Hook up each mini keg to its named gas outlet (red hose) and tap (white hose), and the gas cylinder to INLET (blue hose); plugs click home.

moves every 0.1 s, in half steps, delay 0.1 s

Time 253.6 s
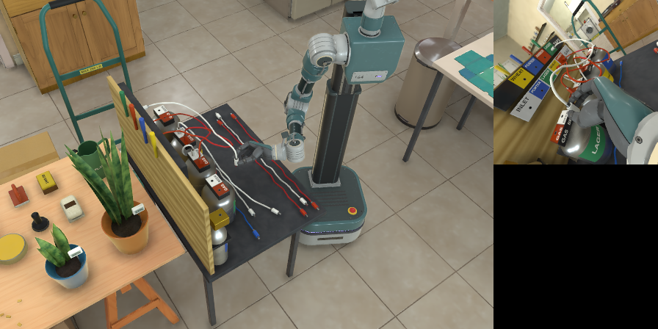C550 R496851541420513441441504580011t515533624i525559626m507559625r490543556l478542551e558862626

R420496454506500501500
R425498457506500501500e452490451
R437500461504500501500e455488456
R448504467
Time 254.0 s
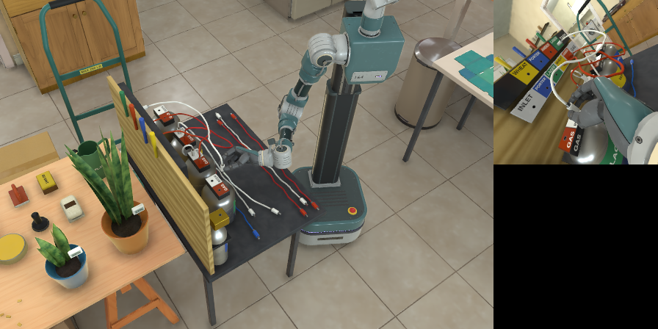C550 R481851533420515442441500581011t515533624i525559626m507559625r490543556l478542551e551861618

R466512479502500500500
R482516489
R493510497
hold
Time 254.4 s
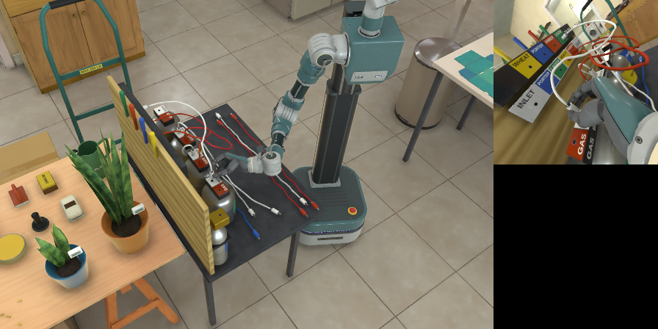C550 R473854527420516442441499581011t515533624i525559626m507559625r490543556l478542551e547860612

hold
R502498502
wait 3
R502496502
hold
hold
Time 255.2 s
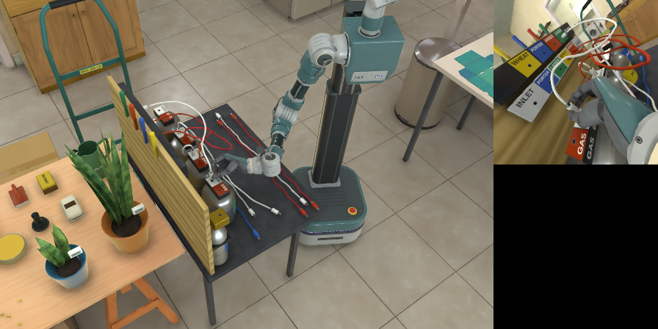C550 R473854527420516442441499581011t515533624i525559626m507559625r490543556l478542551e547860612

R502498502
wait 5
R504504499
R504508497
R504510497
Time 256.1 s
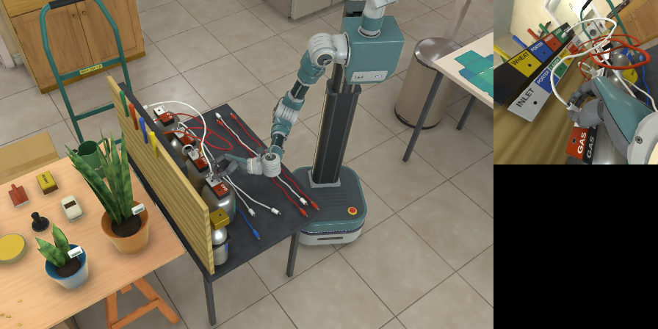C550 R473855526420516442441499581011t515533624i525559626m507559625r490543556l478542551e547860611

R502510500
R502510502
R502512502
R504512499
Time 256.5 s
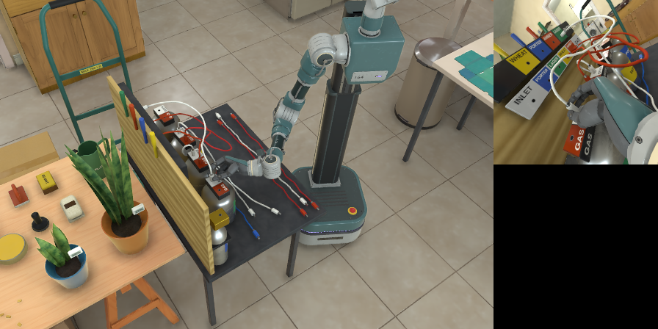C550 R473857526420516442441499581011t516533624i525559626m507559625r490543556l478542551e548860611

R504508497
R502506500t501521492i497489497m499490495
R499504504
R501504504
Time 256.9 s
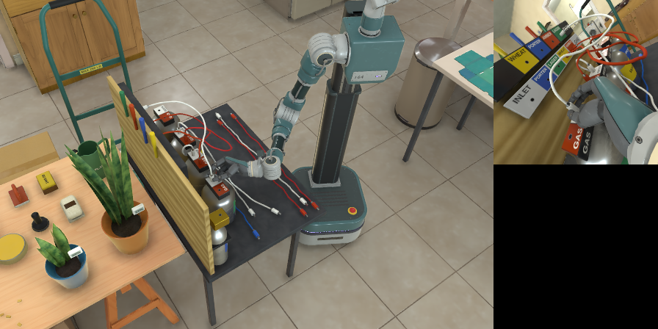C550 R473857526420515442441499581011t517534624i524560626m507559625r490543556l478542551e548860611

R502502500
hold
hold
Rt499521492
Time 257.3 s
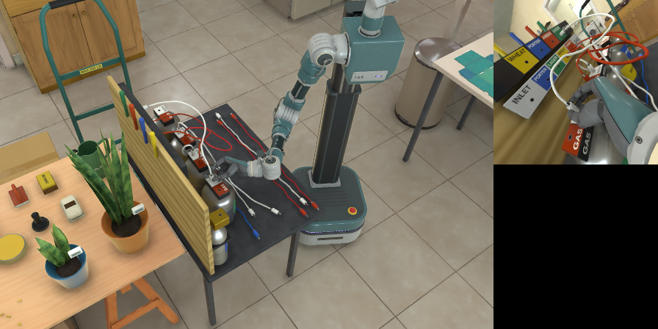C550 R473857526420516442441499581011t517534624i524560626m506559624r490543556l478542551e548860611

Rt500524490i497486494m499489494
R504510499507500503500t501531486i497482493m499486492
R504518499513500508500t501532486m499485492
R504520499513500508500t501532485
R504516499509498505500
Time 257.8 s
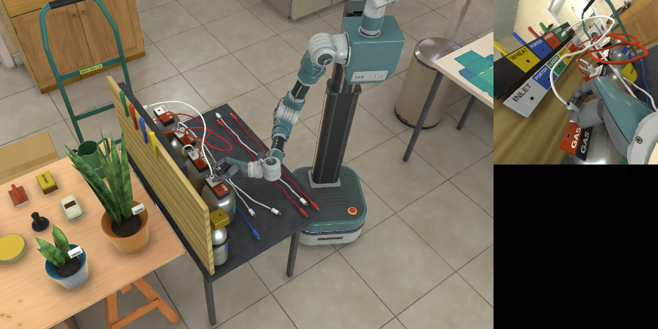C550 R473859526420516443441494581010t517534624i526560626m507559624r490543556l478542551e548860611

R502514502
R501514504504500501500t498531486
R499514504
R498514502504500499500
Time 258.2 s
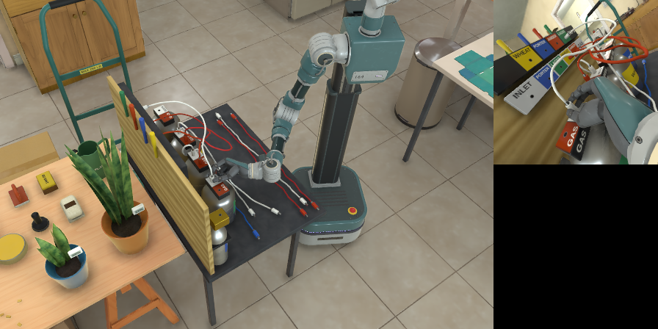C550 R473859526419514443441489580010t519534624i526561627m507558624r490543556l478542551e547860611

R500514500
Rt496531485m498487494
R502506500497500494500
R500498500490500489500
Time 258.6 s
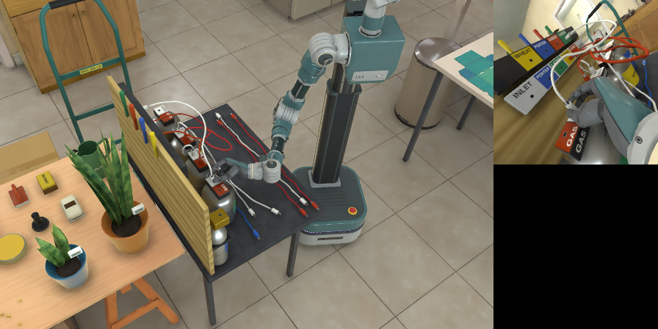C550 R473859526419515443441489580010t519534624i526561627m506558623r490543556l478542551e547860611

hold
R502500500497500496500
hold
hold
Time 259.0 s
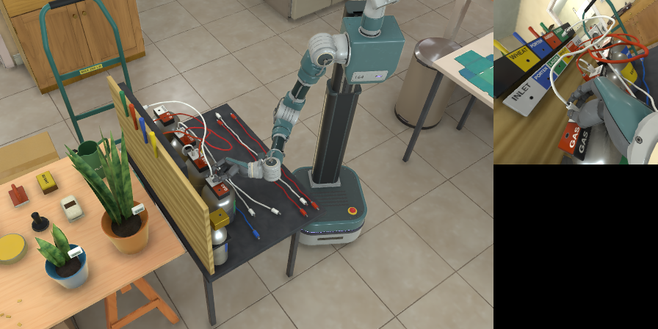C550 R473859526420516442441495581010t517534624i526560626m505558624r490543556l478542551e548860611

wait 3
Rt498516494i497491497m501493497
R502500502t501500500i500499500m500499500
Rt500499500i500501500m500501500e492498503
R503498504t500499500i500502500m499502500
R505498503t499499500i500502500m499502500
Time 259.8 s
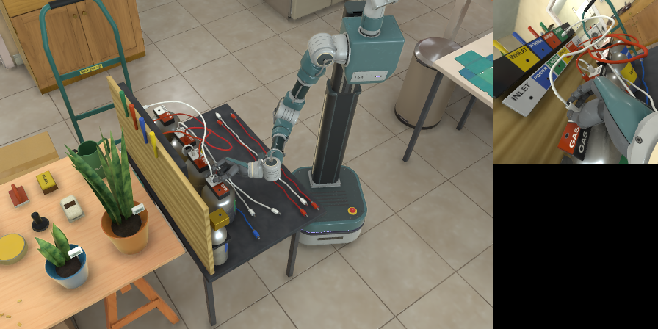C550 R473859526420516442441495581014t517532624i526562627m505560624r490543556l478542551e547860612

R509496507t499498500i500502500m499503500
R523494517t499496500i499505499m500506501r500500503l500499503
R539492530t499497500i499503499m501507501r500499504
R555496542i499502499m502505501r500498507l501498506
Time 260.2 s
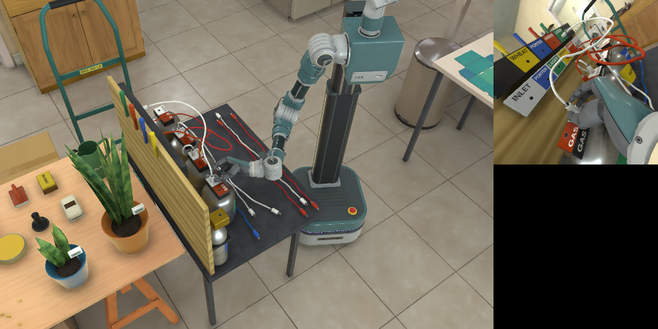C550 R476858528420516442441494580021t516529624i525565626m504565625r490543558l478541552e549861615

R566506549i499500499m502501500
R566528549i499499500m501498500r499501503l500500503e534504551
R559548544r500500502l500500502e531502546
R546558534r500500502l500500502e525502535
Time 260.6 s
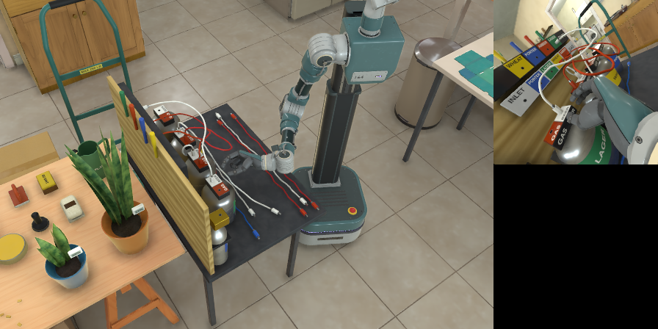C550 R489861538420516442441495580023t516528624i524566625m506567625r490542563l478540558e557862626

R534556525r500499502e526502522
R527550518498500500500e572510507
R520536513r500499501e589512497
Re558506495
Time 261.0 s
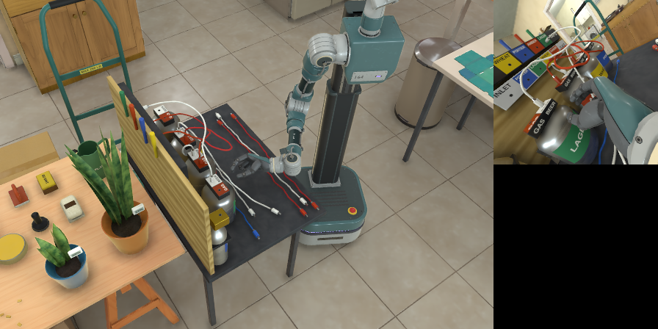C550 R495872542420516442441495581022t516528624i524565626m506566625r490541565l478539559e564863629

hold
hold
R500500502
hold
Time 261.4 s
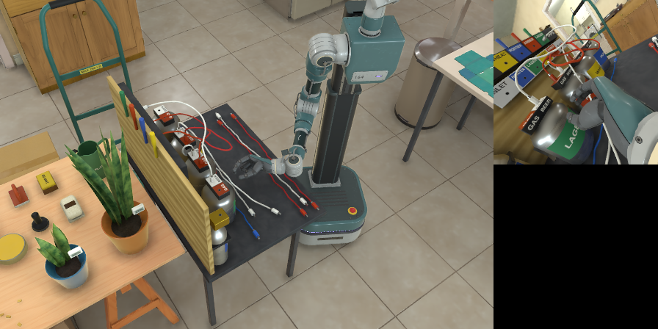C550 R496874543420516442441495581022t516528624i524565626m506566625r490540566l478539559e571864628

R509500505504498499500e494498511
R529502518516488498500e476490544
R550502525526480496500e458482569
R567502518532478497500e451478562
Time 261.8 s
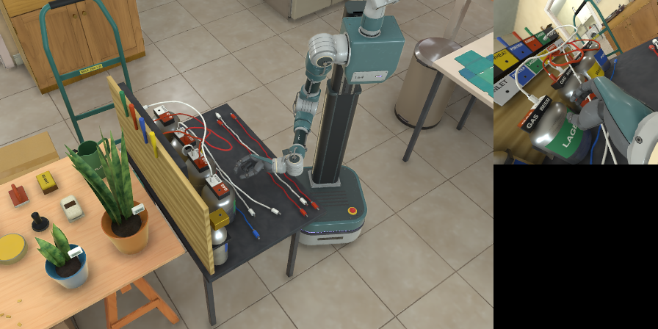C550 R500875545423521439437490577022t516528624i524565626m506566625r490540566l478539559e567862636

R577500502532480499500e449482536
R579502490532480499500e446486516
R578504484534478499500e452490503
R572504481535478501500e473494498
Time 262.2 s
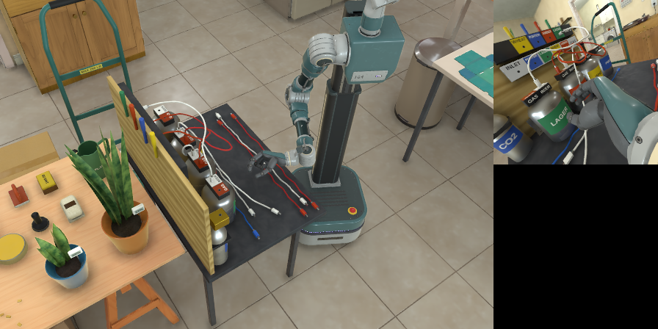C550 R516876545433537435426475562022t516528624i524565626m506566625r490540566l478539559e557859641

R566506480533478501500e491498495
R561506478530478499500
R557508477532478497500
R551510476532476495500
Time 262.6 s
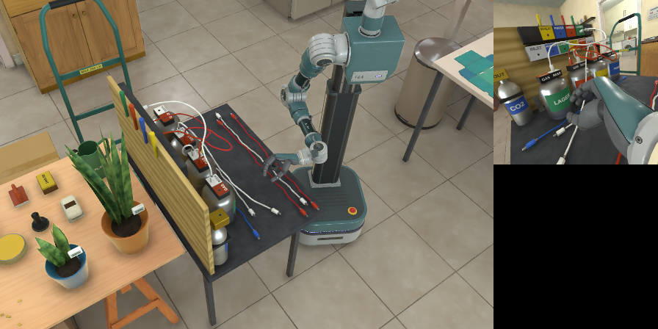C550 R530878541444552436417462542022t516528624i524565626m506566625r490540566l478539559e557859640

R549512476530476495500
R547514479530476495500
R547514477531476493500
R545514475529476492500e491504479
